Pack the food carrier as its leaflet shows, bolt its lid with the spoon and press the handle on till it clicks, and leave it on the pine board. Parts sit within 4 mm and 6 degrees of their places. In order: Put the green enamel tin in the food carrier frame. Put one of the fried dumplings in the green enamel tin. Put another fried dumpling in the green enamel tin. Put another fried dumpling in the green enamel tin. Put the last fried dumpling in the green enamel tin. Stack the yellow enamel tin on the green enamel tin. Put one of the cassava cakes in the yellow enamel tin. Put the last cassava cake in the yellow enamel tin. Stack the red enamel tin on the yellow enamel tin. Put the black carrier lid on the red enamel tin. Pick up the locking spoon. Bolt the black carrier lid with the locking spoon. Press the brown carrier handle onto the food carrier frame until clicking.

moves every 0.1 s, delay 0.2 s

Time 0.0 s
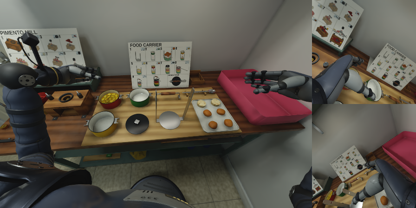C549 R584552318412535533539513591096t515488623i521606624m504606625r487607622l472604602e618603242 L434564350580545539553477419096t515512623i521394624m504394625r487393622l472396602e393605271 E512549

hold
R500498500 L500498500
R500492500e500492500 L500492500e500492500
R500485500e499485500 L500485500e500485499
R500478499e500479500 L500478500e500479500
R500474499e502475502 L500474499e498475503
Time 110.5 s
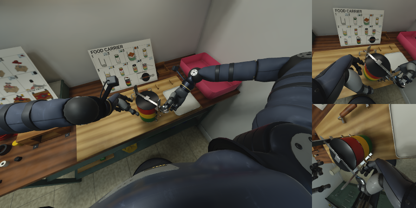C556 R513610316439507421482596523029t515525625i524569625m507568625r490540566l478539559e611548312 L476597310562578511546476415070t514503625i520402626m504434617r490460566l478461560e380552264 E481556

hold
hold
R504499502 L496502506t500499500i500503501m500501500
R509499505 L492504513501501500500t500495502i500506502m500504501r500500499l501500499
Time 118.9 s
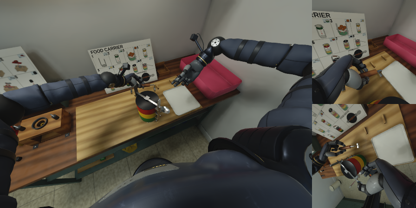C556 R527589342427522435491591540029t515525625i524569625m507568625r490540566l478539559e618541304 L482613361568574499508491401013t515467624i523439625m505439625r490458556l478458551e397557281 E481556

L516462484499519500500
L516462485499519500500
L516462485500518499500
L516462484500518499500
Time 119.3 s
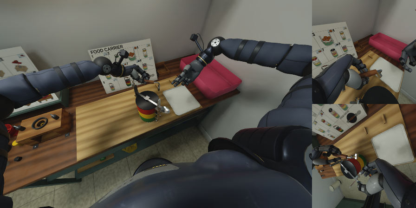C556 R527589342427522435491591540029t515525625i524569625m507568625r490540566l478539559e618541304 L488597354564574481482490402013t515467624i523439625m505439625r490458556l478458551e397550281 E481556

L515463484500518500500
L511468481500518500500
L506475477499517500500e503494503
L495486472499516500500e494497496
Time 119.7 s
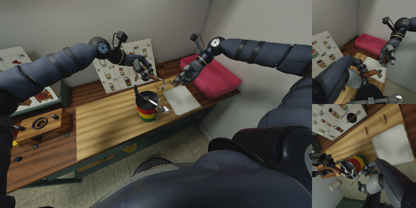C556 R527589342427522435491591540029t515525625i524569625m507568625r490540566l478539559e618541304 L494581347557574465457491410013t515467624i523439625m505439625r490458556l478458551e400549284 E481556

L488494469500514499500
L486501474500510499500
L489502482499507500500
L494502491t500484495m500509496r500499500
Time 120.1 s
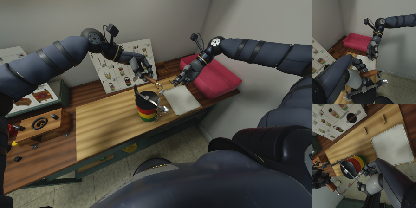C556 R527588342427522435491591540029t515525625i524569625m507568625r490540566l478539559e618541304 L492576334549573453438491422013t515467624i523439625m505439625r490458556l478458551e398548282 E481556

L499501497500501500500
hold
hold
L499501499500500499500
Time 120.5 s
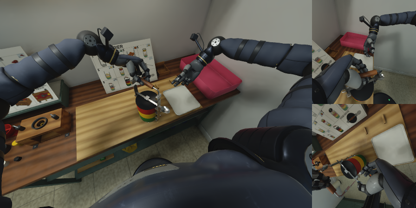C556 R527588342427522435491591540029t515525625i524569625m507568625r490540566l478539559e618541304 L490577331546573450435490425013t514467624i523439625m506439625r490457556l478458551e395550280 E481556

L500503498500500497500
L500505498500499496500
L500505498500499497500
L500504499500499498500
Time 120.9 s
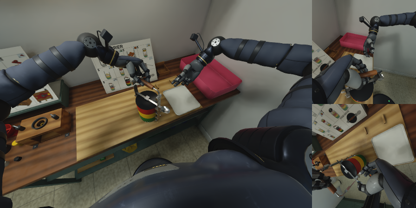C556 R527588342427522435491591540029t515525625i524569625m507568625r490540566l478539559e618541304 L490578330548572451435492425013t514467624i523439624m506439625r490457556l478458551e395551280 E481556

L500504500
L499503500
L499502500
L500502499
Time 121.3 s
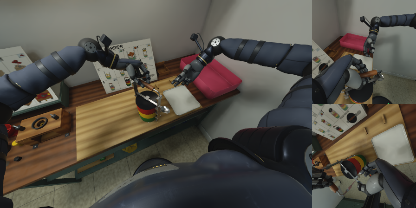C556 R527588342427522435491591540029t515525625i524569625m507568625r490540566l478539559e618541304 L490580330551571451435494424013t514467624i523439624m506439625r490457556l478458551e394554279 E481556

L502502499
L501502499
L500502500
L499504500
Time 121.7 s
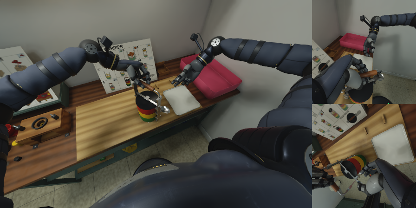C556 R527588342427522435491591540029t515525625i524569625m507568625r490540566l478539559e618541304 L490580330551571451435494424013t514467624i523439624m506439625r490457556l478458551e394554279 E481556

L500505500
hold
L500501500
hold
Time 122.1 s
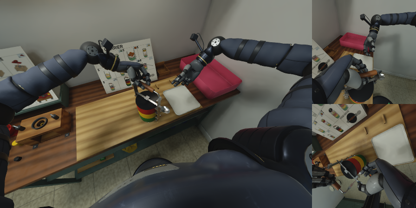C556 R527588342427522435491591540029t515525625i524569625m507568625r490540566l478539559e618541304 L490582330551571451435494424013t514467624i523439624m506439625r490457556l478458551e394555278 E481556

hold
L500503500
L500507500t503475489i499511496m500513493
L500510500t503471487i499513495m500515492
L500513499t503470486i498514495m500516492
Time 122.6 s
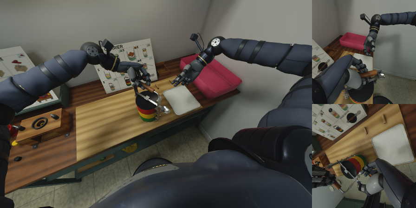C556 R527588342427522435491591540029t515525625i524569625m507568625r490540566l478539559e618541304 L490583330551571451435494424013t514467624i523439624m506439625r490457556l478458551e394556278 E481556

L501516499t502470487
L501518499t503470486i497515495m498515493
R500501502 L502517499
L502517499
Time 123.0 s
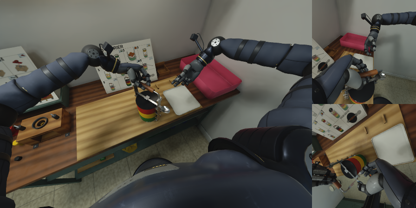C556 R527588342427522435491591540029t515525625i524569625m507568625r490540566l478539559e618541305 L490584331552571452436495424012t517467623i524440624m508440624r490457556l478458551e394557279 E481556

hold
hold
L502513498
L502510498e500499500
L503507499e500495501
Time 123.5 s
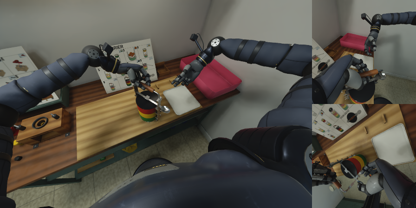C556 R527588342427522435491591540029t515525625i524569625m507568625r490540566l478539559e618541305 L490585331552571452435496424011t518466623i525439625m506441624r490457556l478458551e394558279 E481556

L502504498e500498500
L502504498e501500501
hold
hold
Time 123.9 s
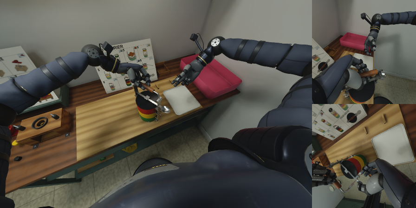C556 R527588342427522435491591540029t515525625i524569625m507568625r490540566l478539559e618541304 L490584330552571451436495424011t517466623i525439625m506440625r490457556l478458551e394557278 E481556

hold
L502502499
L502499499
L502496499
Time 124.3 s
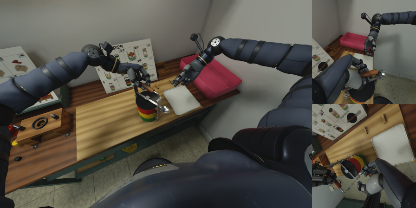C556 R527588342427522435491591540029t515525625i524569625m507568625r490540566l478539559e618541304 L490584330551571451436494424011t517466623i525440625m506440625r490457556l478458551e394556278 E481556

L502495499
L502494499
hold
hold
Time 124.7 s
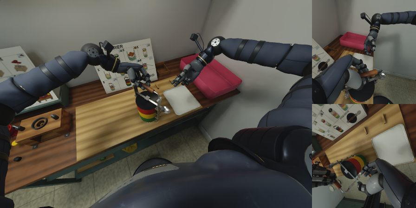C556 R527588342427522435491591540029t515525625i524569625m507568625r490540566l478539559e618541304 L490584330551571451436493424011t516466623i525440625m505440625r490457556l478458551e394556278 E481556

Lt505470487i497514495m500516492
hold
L499496499
hold
Lt506470486m500517490
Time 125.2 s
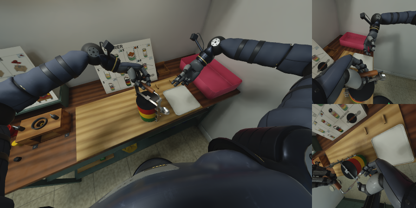C556 R527588342427522435491591540029t515525625i524569625m507568625r490540566l478539559e618541303 L490583330551571451435493424011t515466623i525440625m505439626r490457556l478458551e394555278 E481556

L500498499t505477491i497511496m500513493
Lt501492498i499504499m500505498
L499499498t500501500i500499500m499499500
Lt500502500i501498500m500498500
Lt500503500i500497500m500497500
Lt500504500i500496500m500497500
Lt500512500i500489500m500490499r500502504l500502504
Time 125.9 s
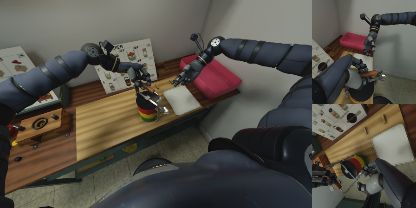C556 R527588342427522435491591540029t515525625i524569625m507568625r490540566l478539559e618541304 L490583330551571451435494424016t515468624i525438625m505435626r490457556l478458551e394556278 E481556

L500500500i500490500m501489498r500501504l500501503
L500499500i499493500m501493499r500502507l501502506
L500498500t500504501m501499500l501500503
L500498500r500500503l500500503
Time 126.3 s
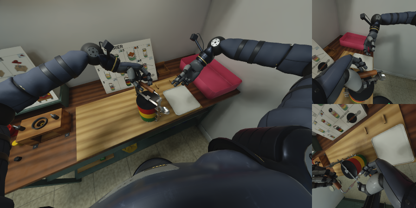C556 R527588342427522435491591540029t515525625i524569625m507568625r490540566l478539559e618541304 L490583330551571451435494424037t515478624i525427625m506425625r490459560l478460554e394555278 E481556

L500498500r500500502l500500502
L499497500r500500502
L498493502
L496489503r500500502l501500501
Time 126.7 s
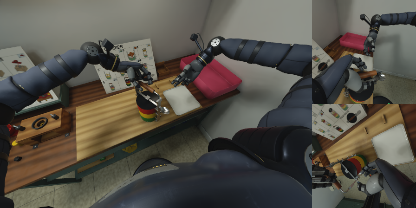C556 R527588342427522435491591540029t515525625i524569625m507568625r490540566l478539559e618541304 L490582330551571451435494424040t515481625i524426625m506426625r490459564l478460558e394555279 E481556

L491484505
L484481506l500501501
L475483505
L468487502e489493491
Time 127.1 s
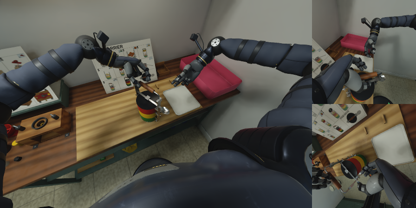C556 R527588342427522435491591540029t515525625i524569625m507568625r490540566l478539559e618541304 L487577332551571451435494424040t515481625i524426625m506426625r490459566l479460559e394553279 E481556

L464490501e486495487
L465492500e487498487
L472495500e491499491
L482496500
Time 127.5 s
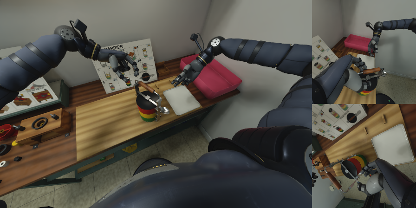C556 R527588342427522435491591540029t515525625i524569625m507568625r490540566l478539559e618541304 L474571333551571451436494424040t515481625i524426625m506426625r490460566l478461560e389551275 E481556

L492498500
hold
hold
hold
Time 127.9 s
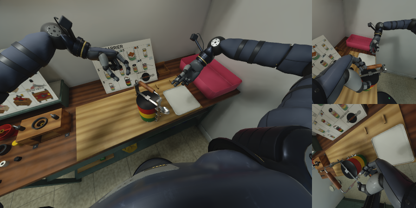C556 R527588342427522435491591540029t515525625i524569625m507568625r490540566l478539559e618541304 L467570333551571451435494424040t515481625i524426625m506426625r490460566l478461560e386550271 E481556

hold
hold
hold
L500500500
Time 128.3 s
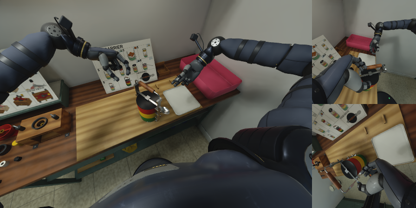C556 R527588342427522435491591540029t515525625i524569625m507568625r490540566l478539559e618541304 L467570333551571451435494424040t515481625i524426625m506426625r490460566l478461560e386550272 E481556

hold
hold
hold
hold
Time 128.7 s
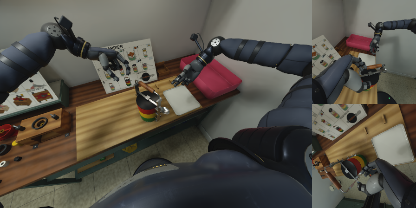C556 R527588342427522435491591540029t515525625i524569625m507568625r490540566l478539559e618541304 L467570333551571451435494424040t515481625i524426625m506426625r490460566l478461560e386550272 E481556

done
